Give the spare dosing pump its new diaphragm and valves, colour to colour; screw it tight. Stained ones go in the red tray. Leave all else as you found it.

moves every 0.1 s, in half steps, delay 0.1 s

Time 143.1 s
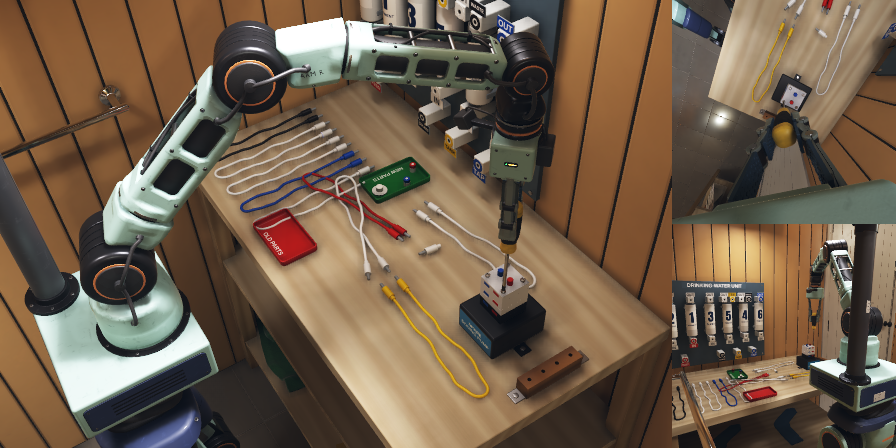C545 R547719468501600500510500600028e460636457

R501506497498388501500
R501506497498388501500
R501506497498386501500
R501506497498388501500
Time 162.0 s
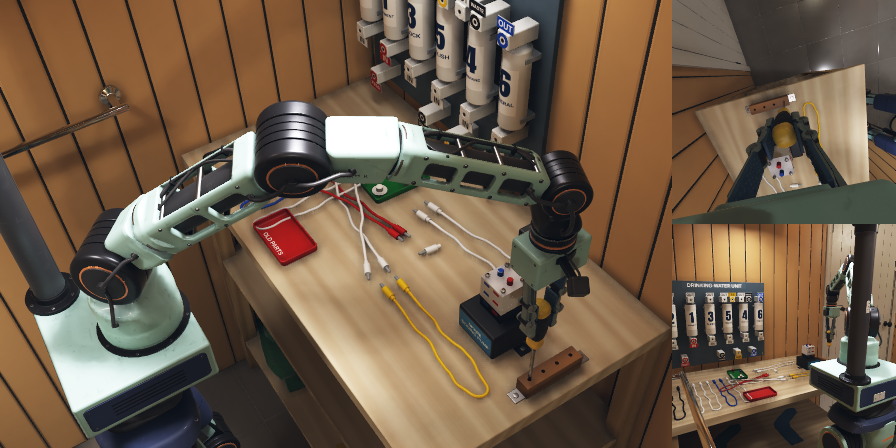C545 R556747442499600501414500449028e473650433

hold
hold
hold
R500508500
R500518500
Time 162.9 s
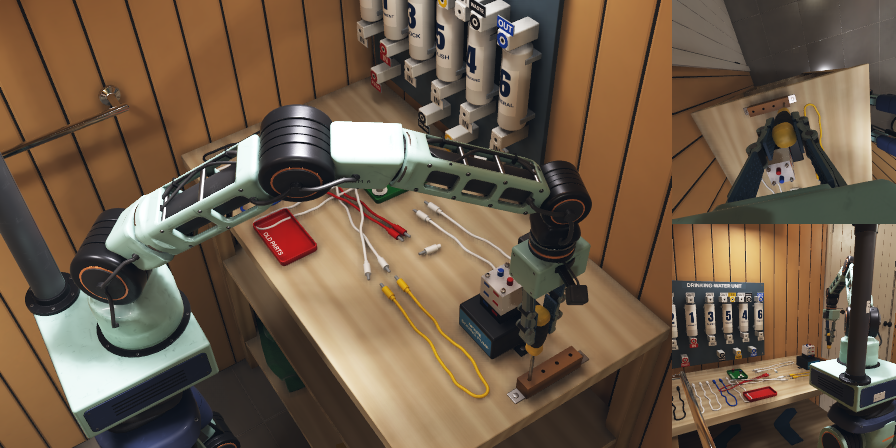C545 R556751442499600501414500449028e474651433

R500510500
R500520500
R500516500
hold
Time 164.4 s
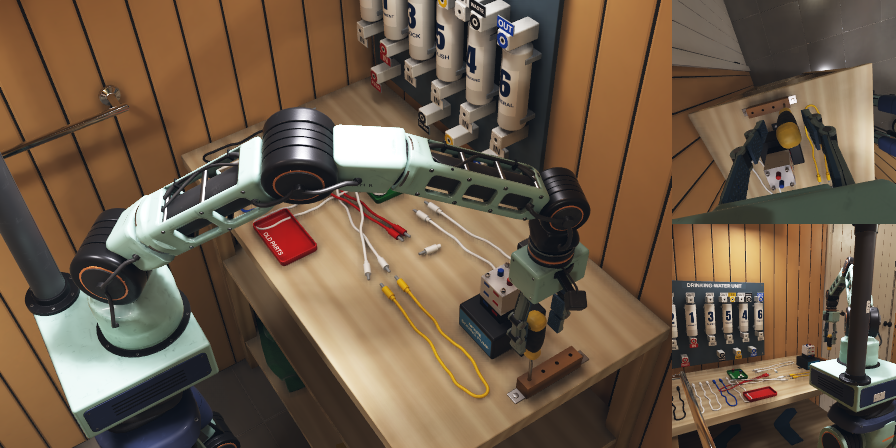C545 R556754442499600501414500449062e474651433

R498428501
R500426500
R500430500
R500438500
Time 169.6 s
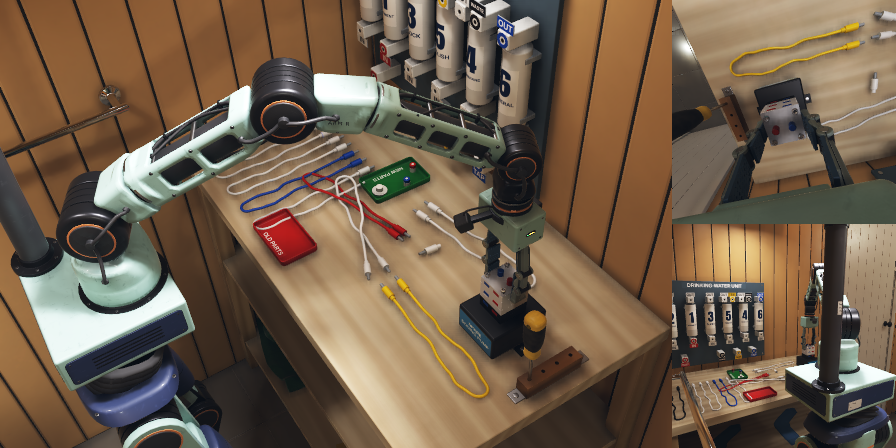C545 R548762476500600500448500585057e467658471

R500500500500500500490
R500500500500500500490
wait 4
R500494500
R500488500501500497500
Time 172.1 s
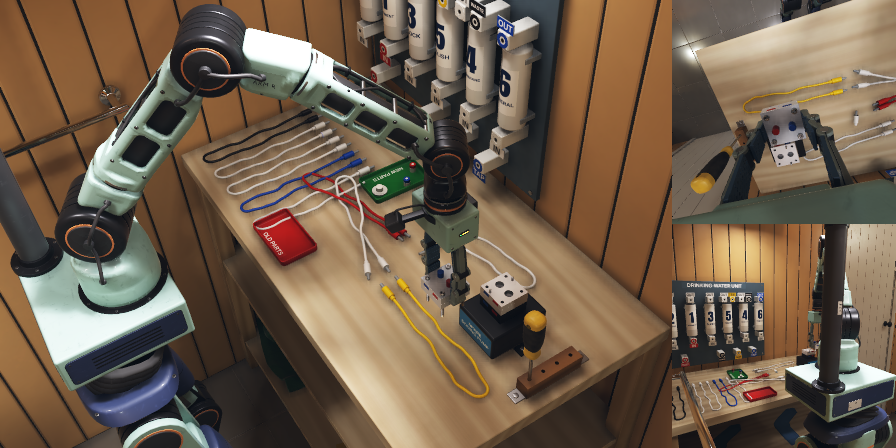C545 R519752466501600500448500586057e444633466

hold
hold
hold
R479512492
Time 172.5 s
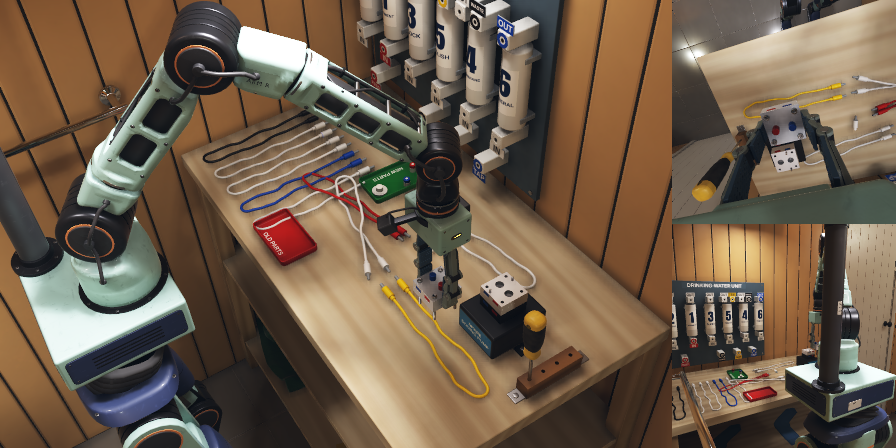C545 R519752466500600500448500585057e445633466

R458530484
R443542475
R433552473
R439564475
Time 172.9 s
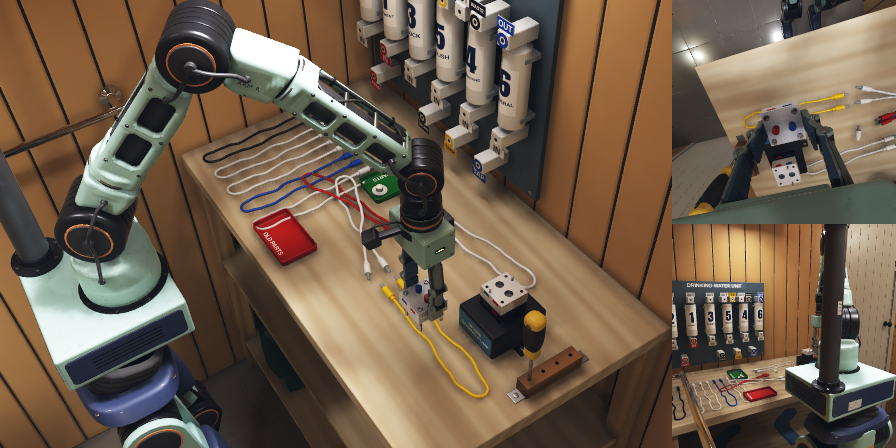C545 R509759462500600500448500585057e442631464

R452572480
R470572487
R485568496
R496554500
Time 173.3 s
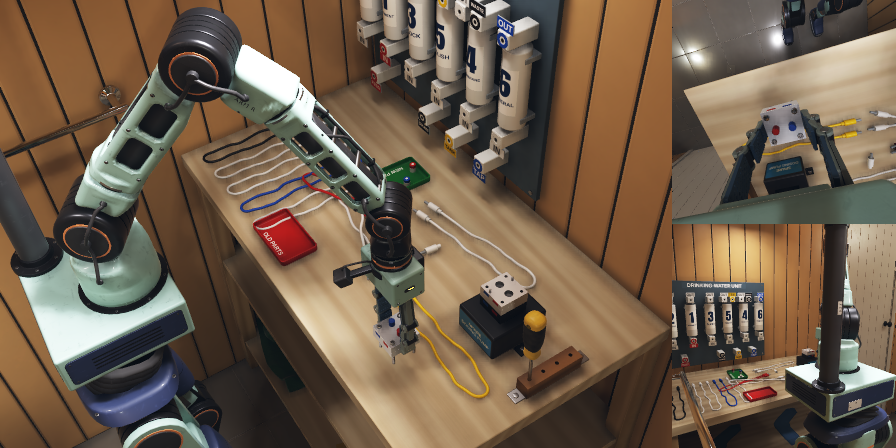C545 R500775458500600500448500585057e448635462

R500540500
R500532500
R500530500
R500528500
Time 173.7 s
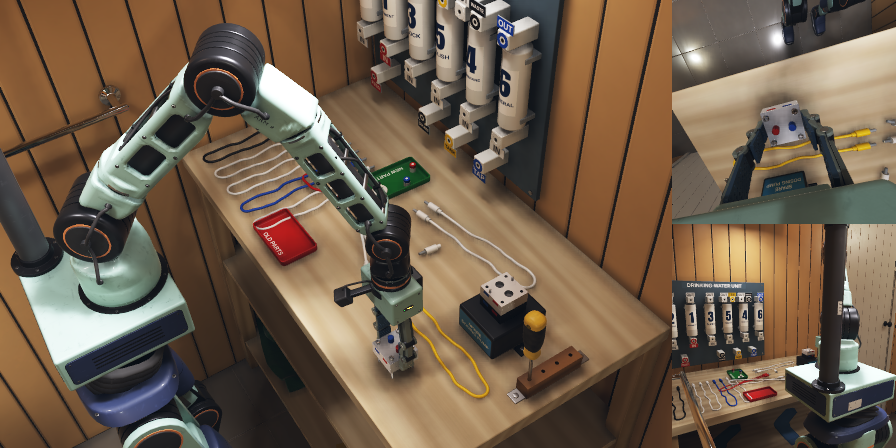C545 R500784458500600500448500585057e453640462

R502522499
R500512500
R500504500500500500517
hold
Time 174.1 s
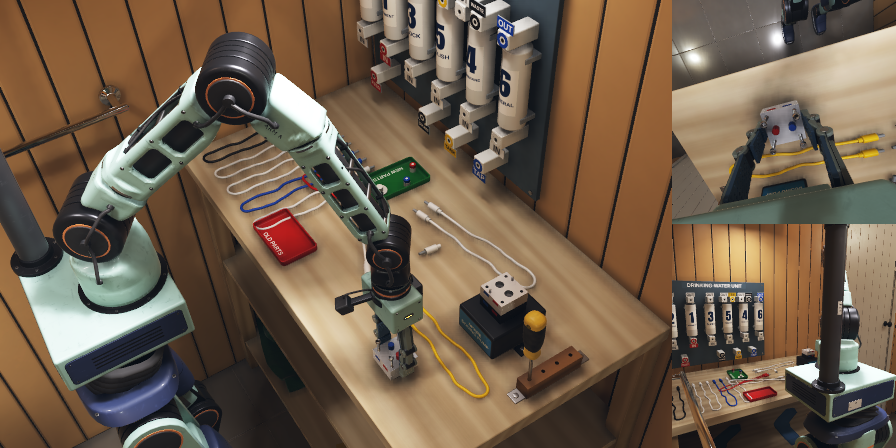C545 R500787458500600500448500585057e454642461

hold
hold
hold
hold
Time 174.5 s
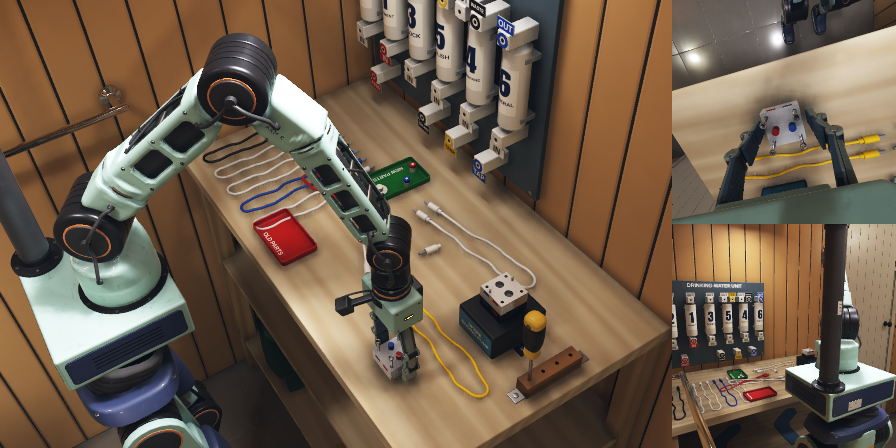C545 R500788458500600500448500585074e455642461

R500474500
R500446500
R499428498
R500428500500504500500
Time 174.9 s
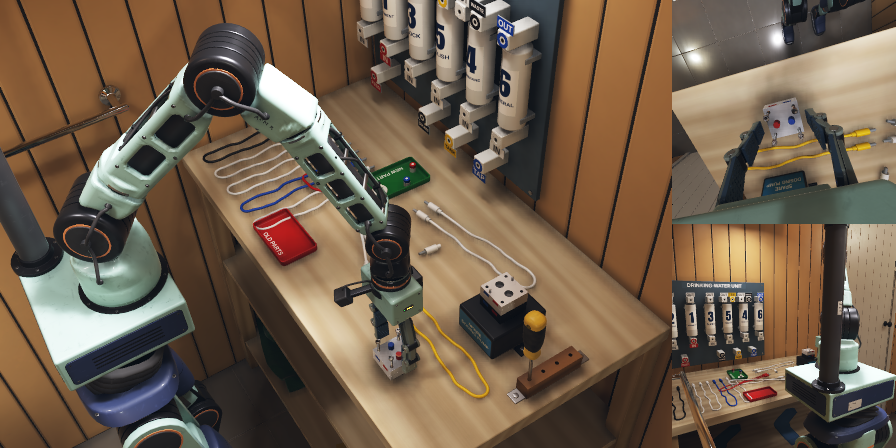C545 R500778458500600500448500585074e449636462

R510446498500530500500
R518468496500558500460
R524488496501574502460
R525500493501578502460
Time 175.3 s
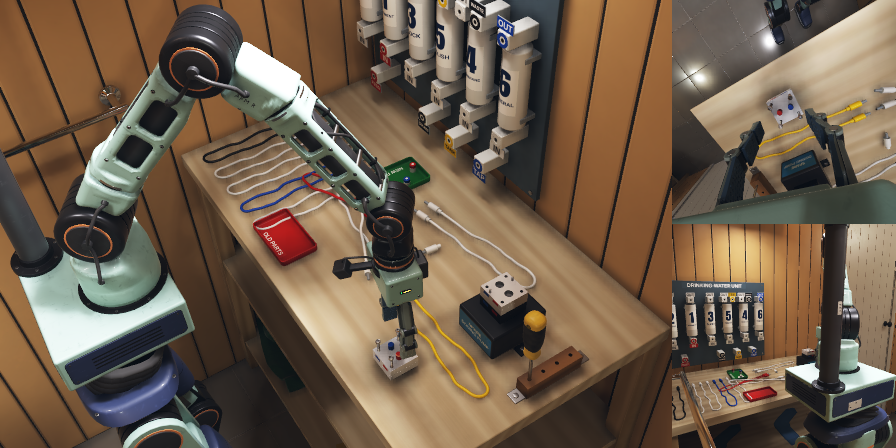C545 R503770457500600500483500599066e445633465

R521506493498570501460
R517506495499554498468
R510504498500530500500
R504500498
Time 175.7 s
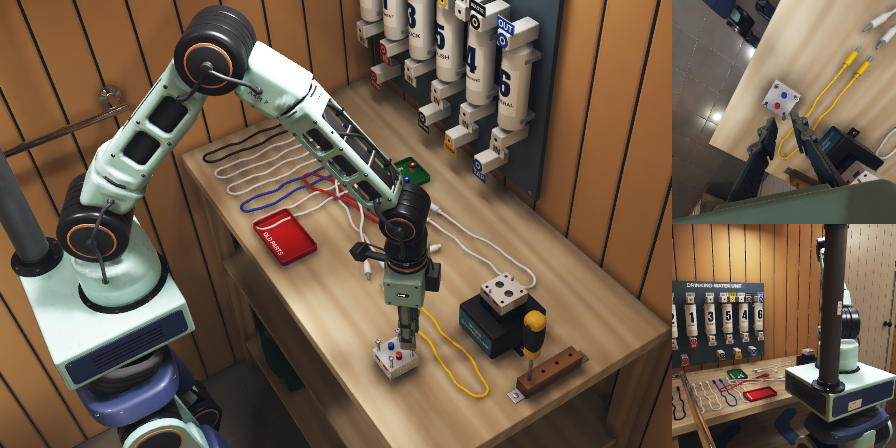C545 R507771456500600500523500597022e448636469

hold
hold
hold
hold
R500516500
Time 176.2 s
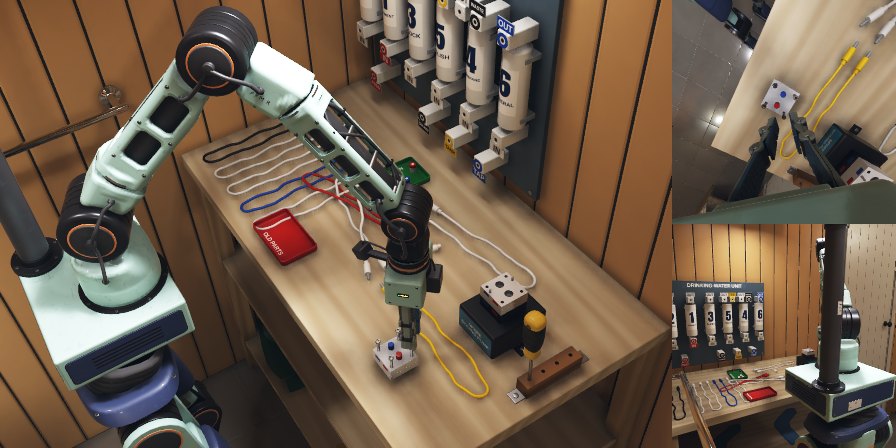C545 R507771456500600500523500597022e448636469

R500530500
R500536500
R502532499
R500520500
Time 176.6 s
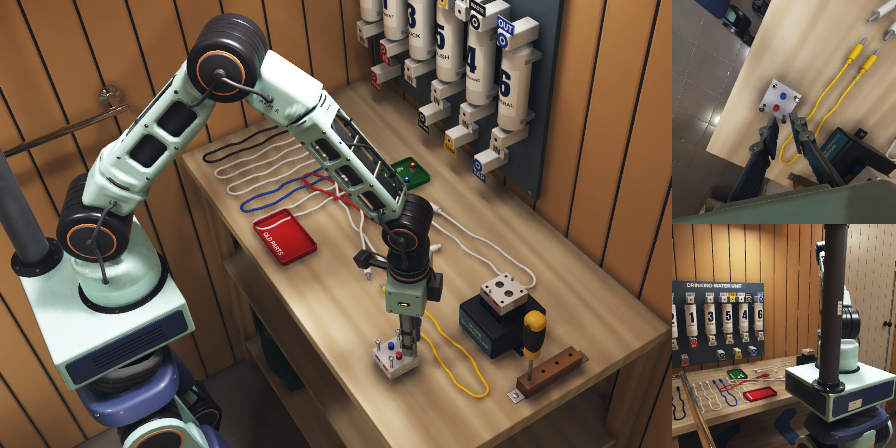C545 R507778456500600500523500597022e452640469

hold
hold
R500500500499500498478
hold
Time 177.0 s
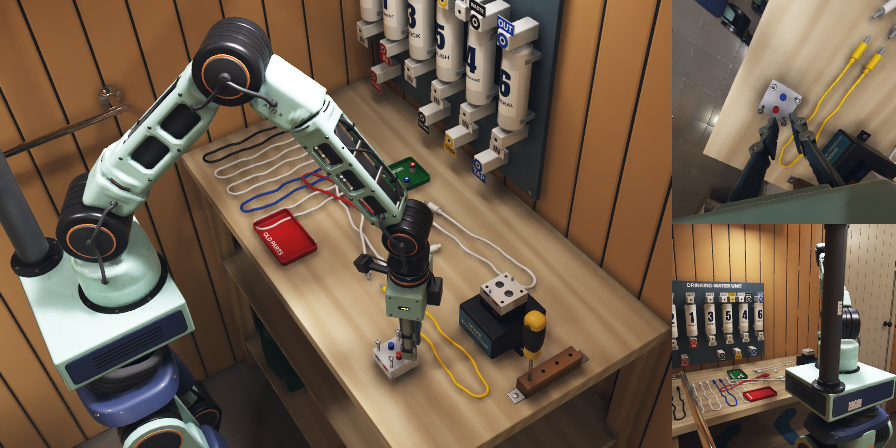C545 R507778456500600500523500597022e453640469

R500500500500500500500
hold
hold
hold
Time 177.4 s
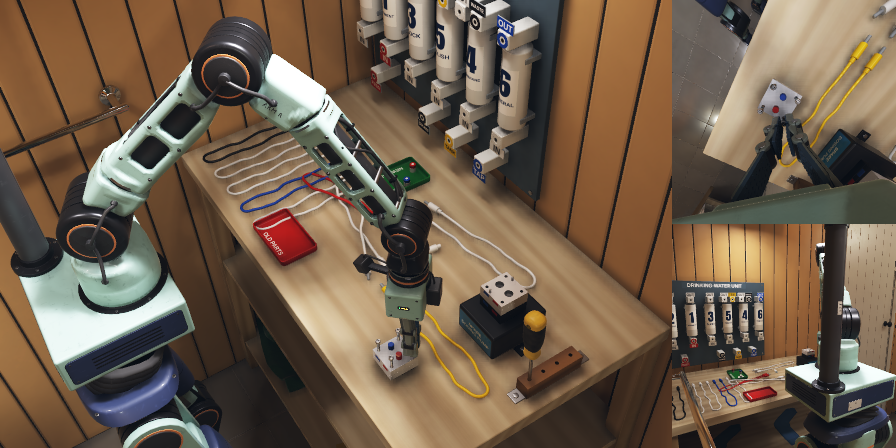C545 R507779456500600500523500597007e453640469

hold
hold
R500462500
R505426502
R531414515
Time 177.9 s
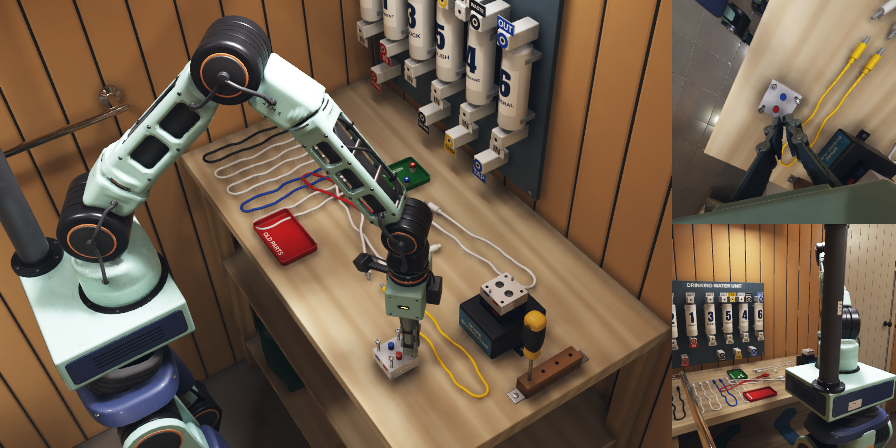C545 R507776456500600500523500597007e451638469

R560424528
R584436537
R597444542
R603444544
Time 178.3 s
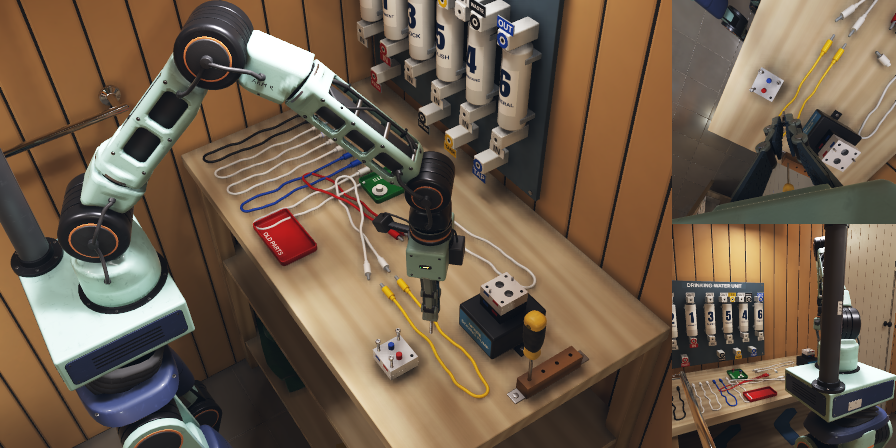C545 R521757463500600500523500597007e450638473

R601448545
R603450546
R598462544
R577492536
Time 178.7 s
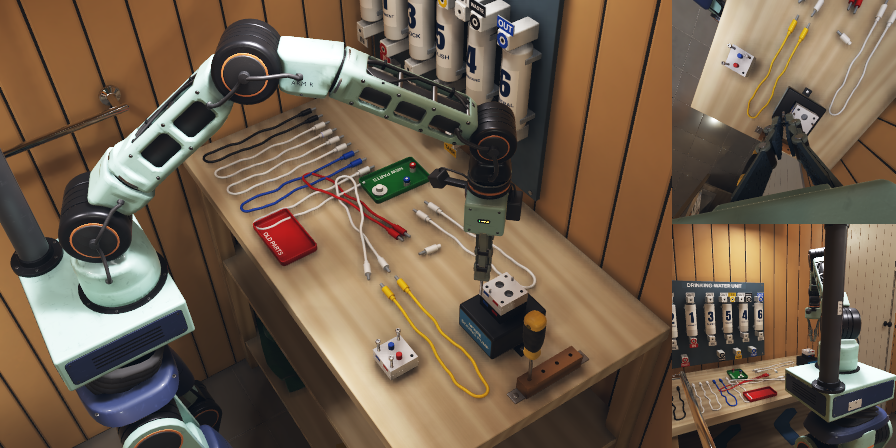C545 R543745473500600499523501597007e461651476

R552518523
R529520511
hold
hold
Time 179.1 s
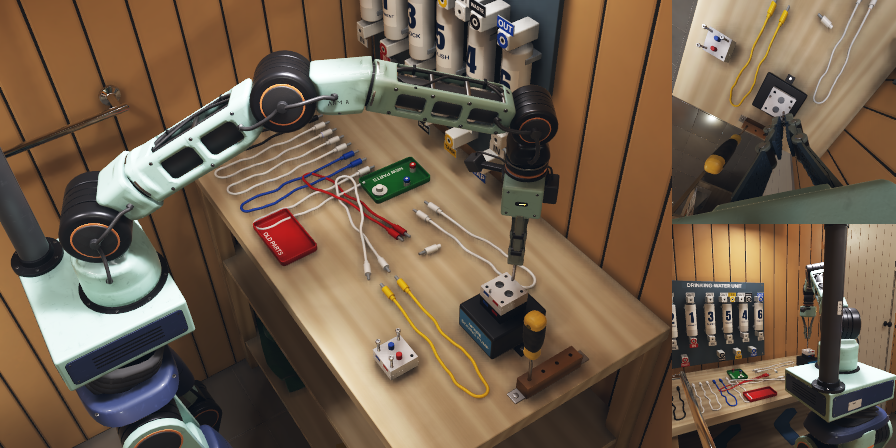C545 R553747478500600499523501597007e467659477

hold
R510508487
R520516476
R517518479
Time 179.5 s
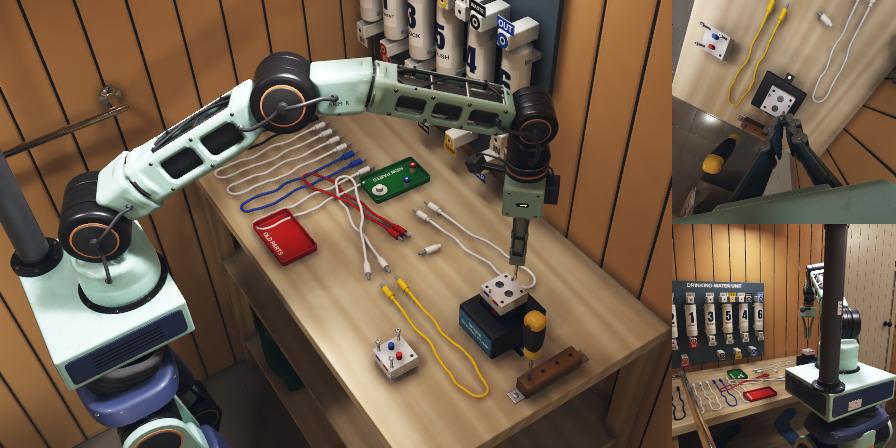C545 R554748476500600500523500597007e468662475

R507514495
R501512502
R501514502
R500512500
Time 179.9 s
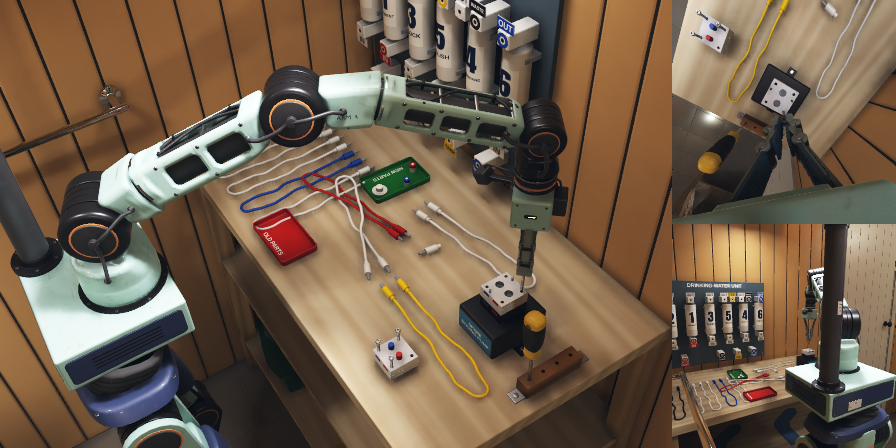C545 R556751474500600500523500597007e469664475

hold
hold
hold
R500518500
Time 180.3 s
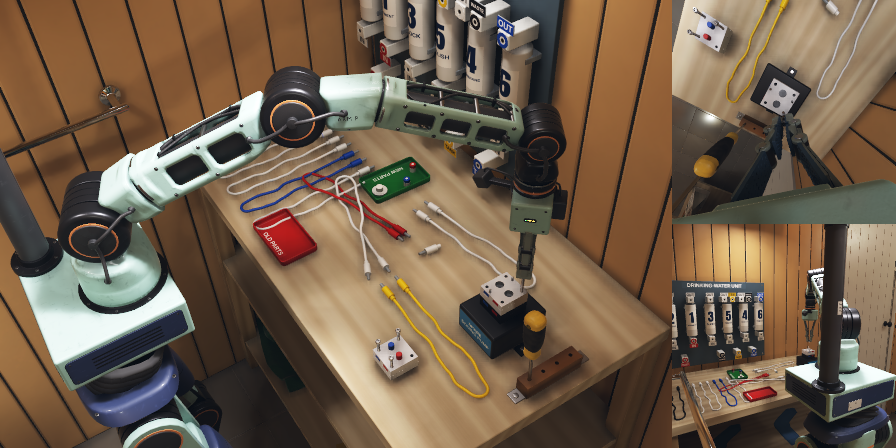C545 R556752474500600500523500597007e469664475

R500534500
R500532500
R500518500
hold
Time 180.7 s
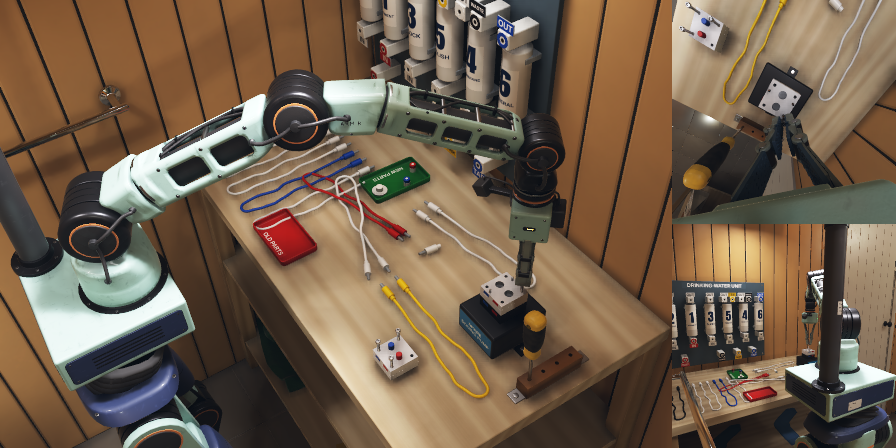C545 R556758474500600500523500597007e470666475

R500502500500500500512
hold
hold
hold
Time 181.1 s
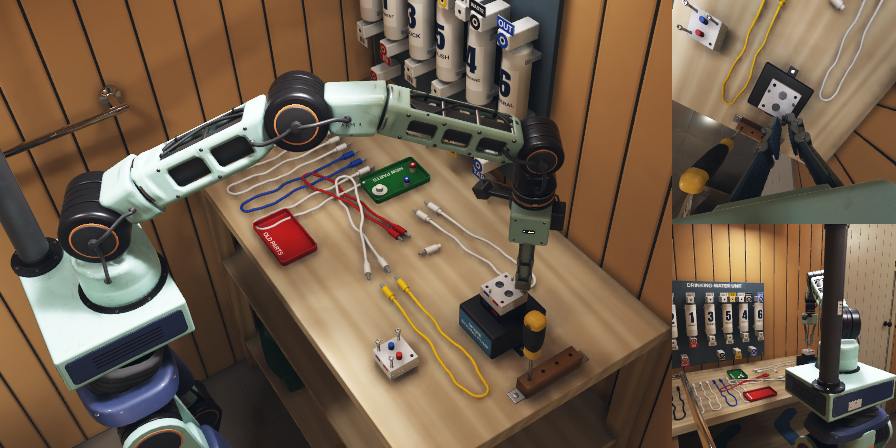C545 R556758474500600500523500597019e470666475

hold
hold
R500484500
R495468498
R462464493
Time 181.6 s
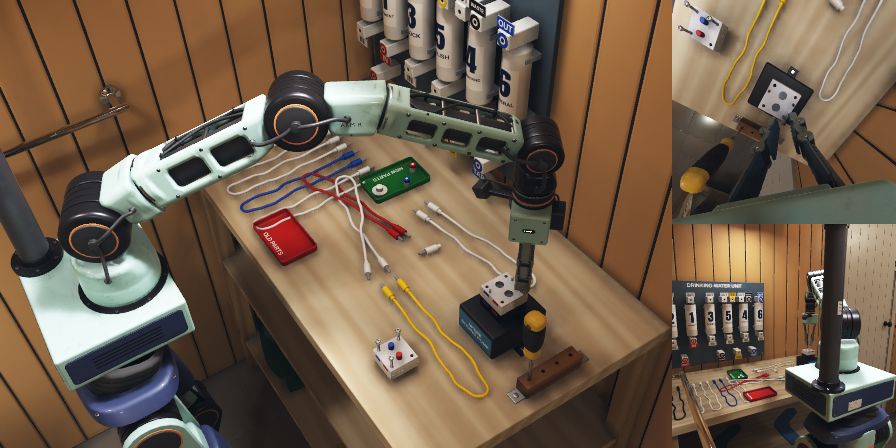C545 R556756474500600500523500597019e469664475

R425476489500500500503
R398504486
R390534483
R387548482
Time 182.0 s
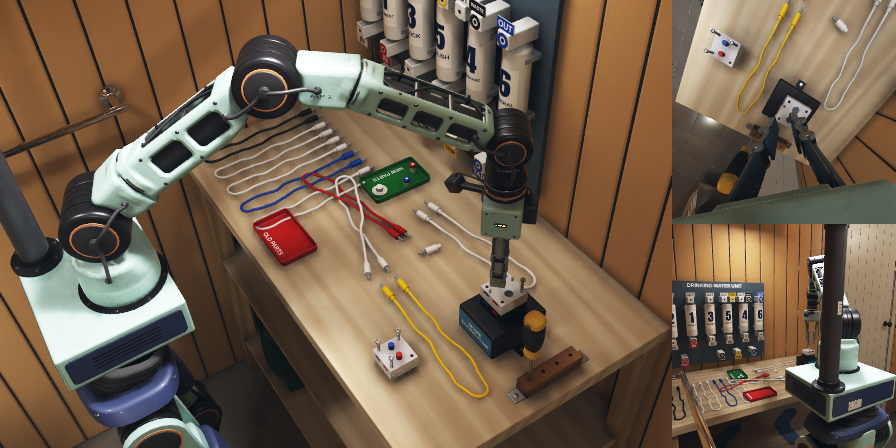C545 R539754471501600500523500597022e457645476

R383552484
R385550483
R388550484
R404542485
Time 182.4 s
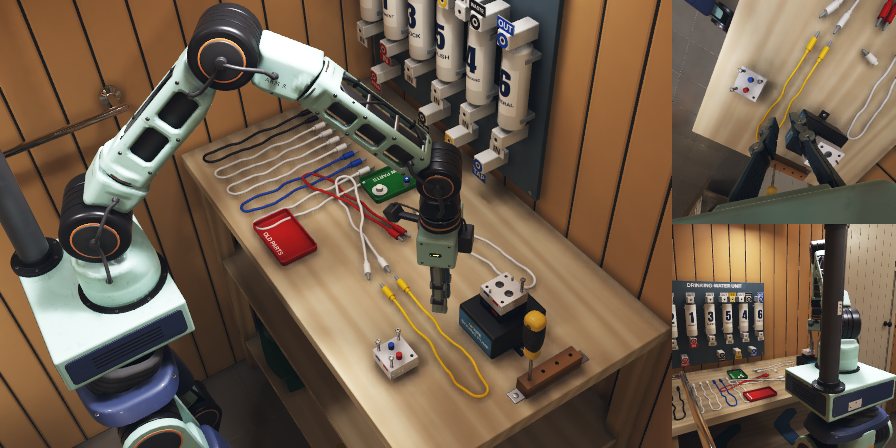C545 R515765467501600500523500597022e447635474

R425532489
R458518494
R486506498
hold
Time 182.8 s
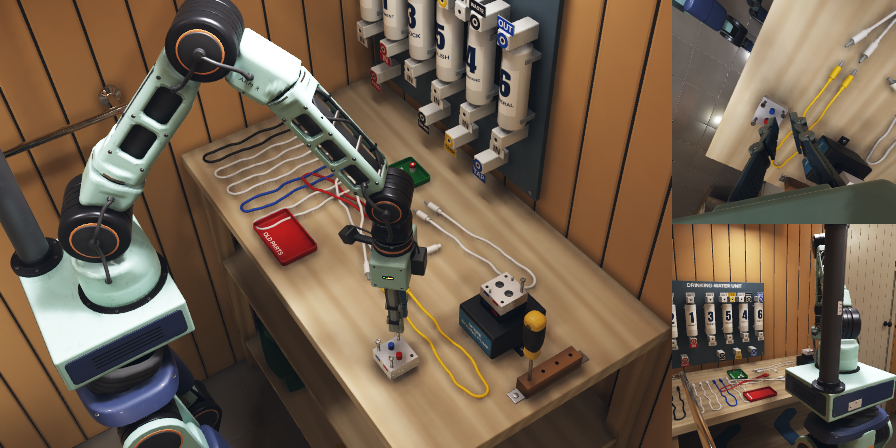C545 R501771465501600500523500597022e445633473

hold
hold
R500516500
R500530500
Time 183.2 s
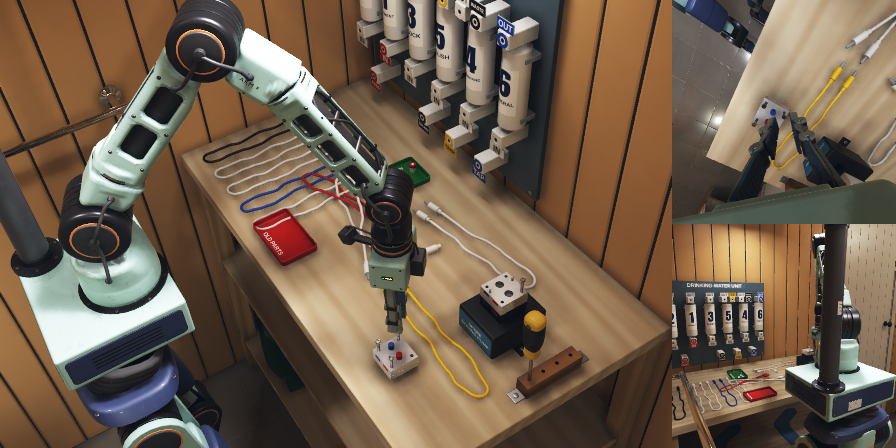C545 R501771465500600500523500597022e446634473

R500536500
R502534499
R502520499
hold
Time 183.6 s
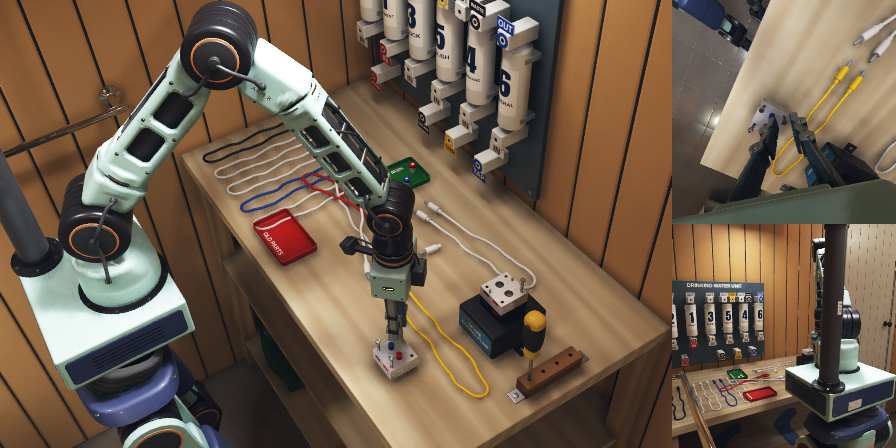C545 R502778465500600500523500597022e449637473

hold
R498500501500500500477
hold
hold
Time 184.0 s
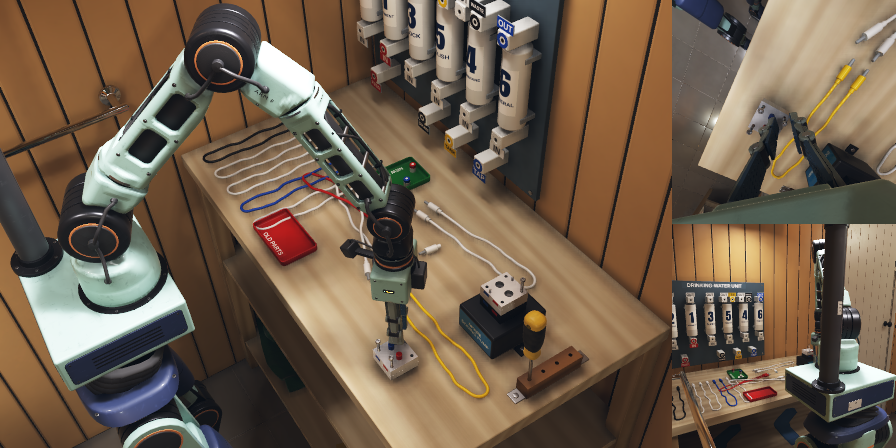C545 R501779465500600500523500597022e450637473

hold
hold
hold
hold
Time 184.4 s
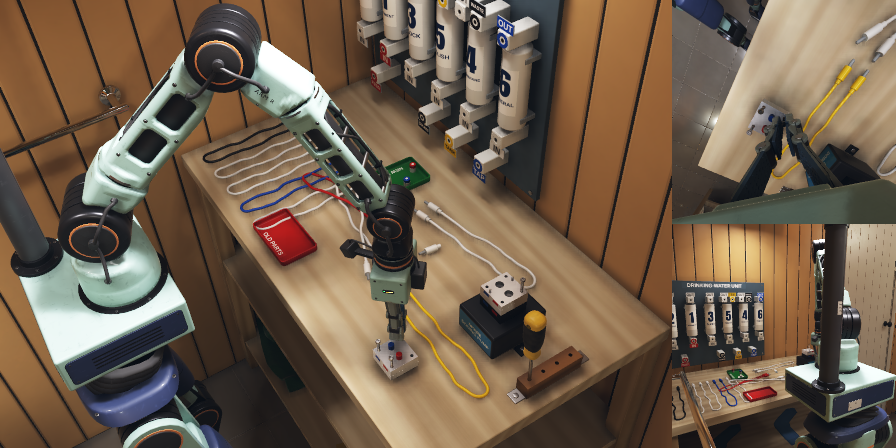C545 R501779465500600500523500597007e450637473

hold
R500462500
R505426502
R524412509
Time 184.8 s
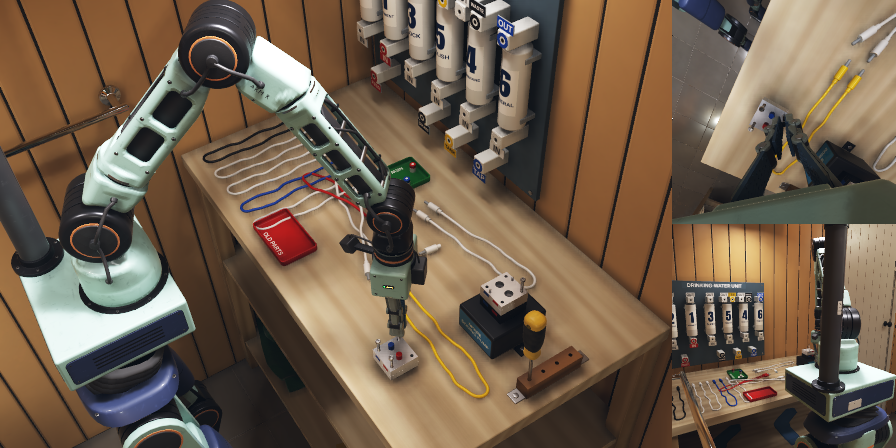C545 R502773465500600500523500597007e448636473

R551420517
R579434526
R594450531
R605458535
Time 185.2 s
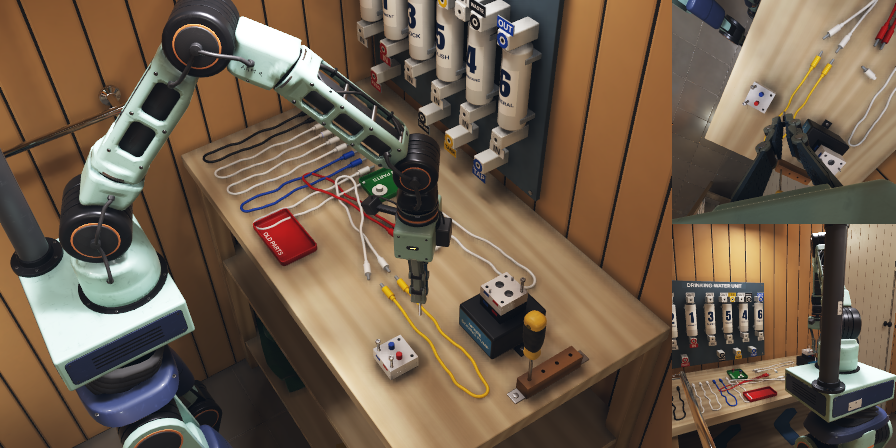C545 R517756471500600500523500597007e446634476

R606462536
R603464535
R602468534
R584484526
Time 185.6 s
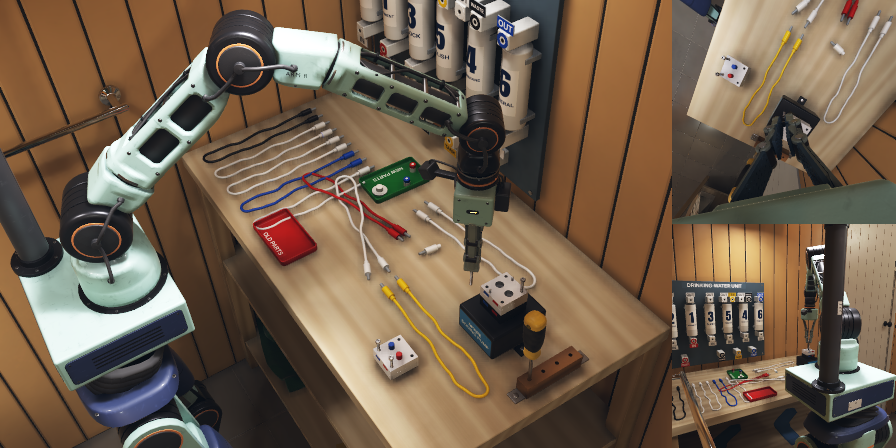C545 R540747479499600499523501597007e458647479

R562500521
R533504511
hold
hold
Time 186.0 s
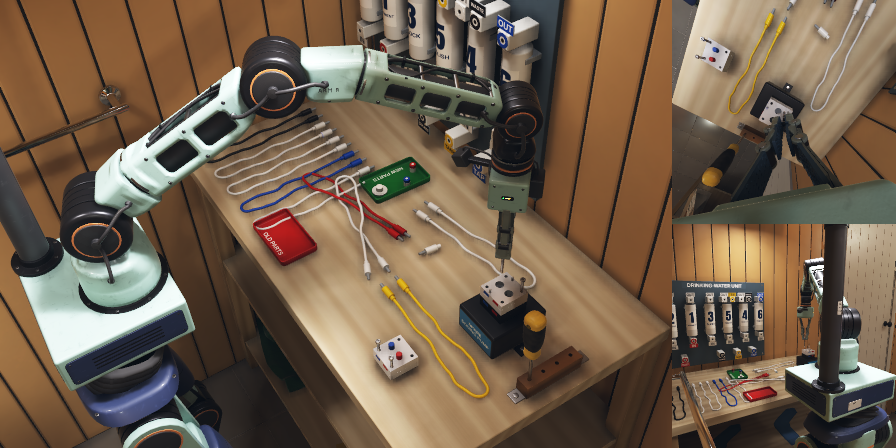C545 R548748482500600500523500597007e463654479

hold
R509508505
R517514508
R513516505
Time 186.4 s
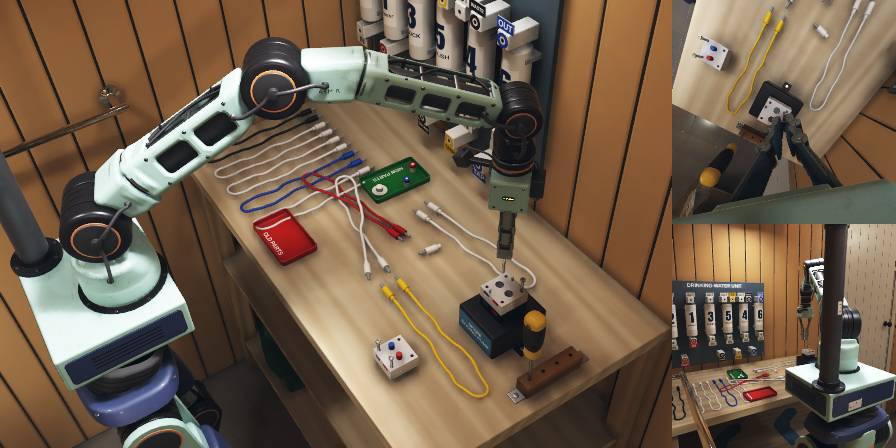C545 R549748482500600500523500597007e464655479

R505514502
R501514502502500499500
R500514500
R500510500
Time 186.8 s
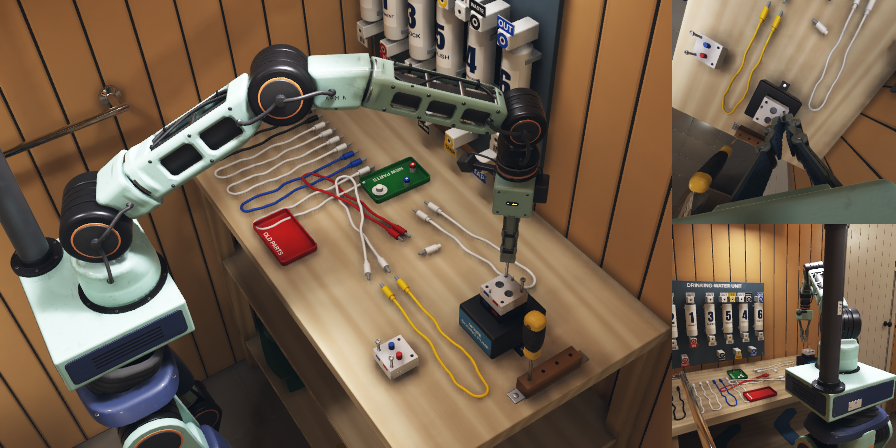C545 R550752483500600500523500597007e466658479

hold
hold
hold
R500518500
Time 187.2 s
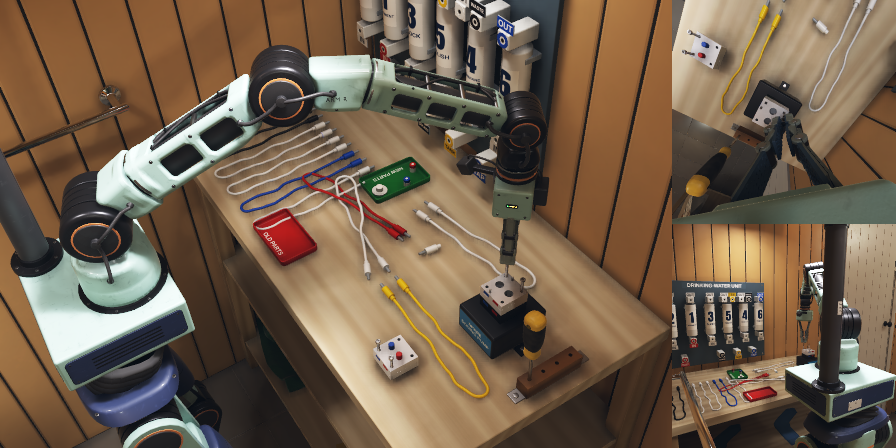C545 R550753483500600500523500597007e466658479

R500534500
R500532500
R500516500
R500506500
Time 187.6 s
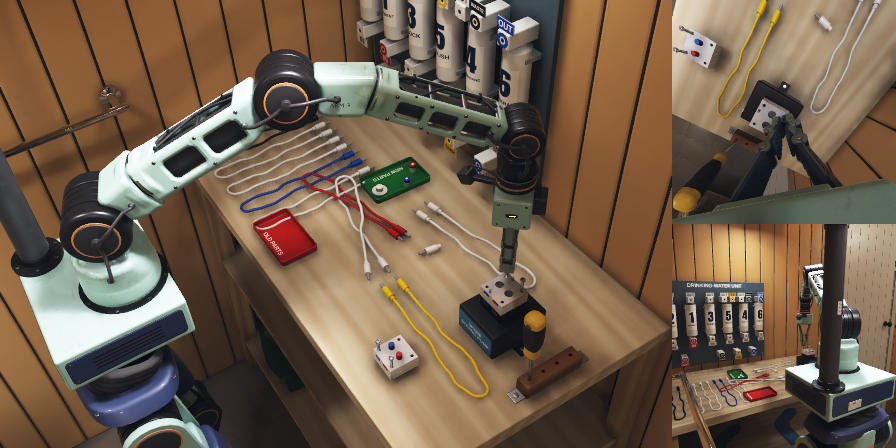C545 R550758483500600500523500597007e467660480

R502502499500500500512
hold
hold
hold
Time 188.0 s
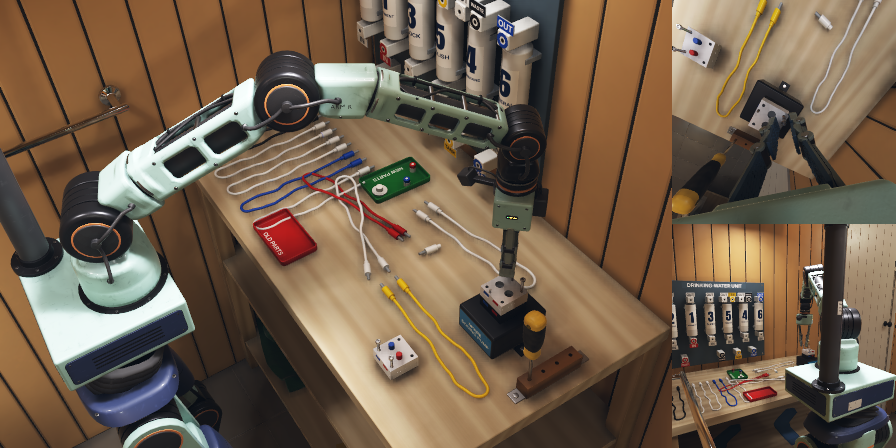C545 R550759483500600500523500597019e467661480

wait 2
R498484501
R494468496
R470462482
R443470466500500500503
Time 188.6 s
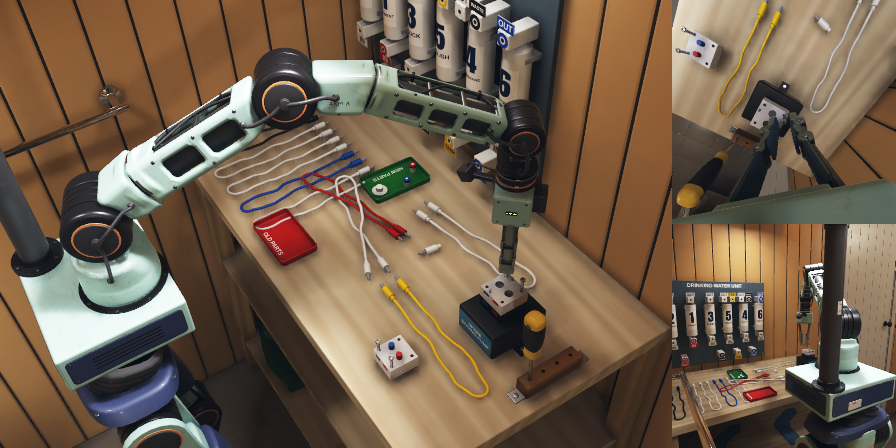C545 R549754482500600500523500597019e464656479

R423496453
R411522447
R411538447
R411540447
